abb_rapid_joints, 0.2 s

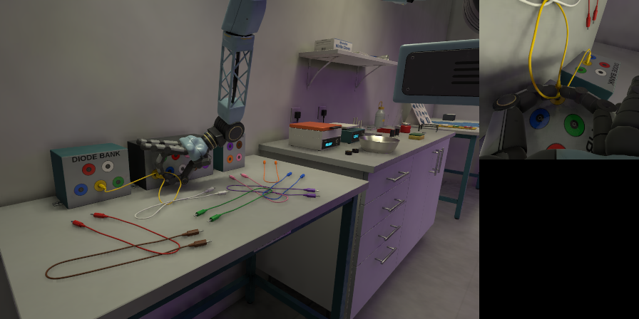R joints -10 72 -17 91 -69 -64 15, 842 175 55, 39 75 -53, 6 55 83, 3, tips 0 -16 160, 30 127 155, 0 11 162, -30 122 159. Torso joints 710. Camera 68 702 330, 62 -74 -24, -76 -65 2
MoveAbsJ [-9.5,72.4,-16.7,90.5,-68.7,-64.3,14.6], vmax, fine, tool0;
g_MoveTo 3.5;
Set_thumb [0.0,-15.8,159.9];
Set_index [30.3,126.7,155.0];
Set_middle [0.0,11.0,162.1];
Set_ring [-30.3,122.1,159.3];
Set_torso [709.8];

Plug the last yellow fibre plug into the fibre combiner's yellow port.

MoveAbsJ [-9.2,72.6,-16.2,90.7,-67.1,-64.6,13.0], vmax, fine, tool0;
g_MoveTo 0.0;
Set_thumb [0.0,-2.9,151.7];
Set_index [30.3,126.1,155.4];
Set_middle [0.0,-8.9,148.8];
Set_ring [-30.3,126.8,154.5];
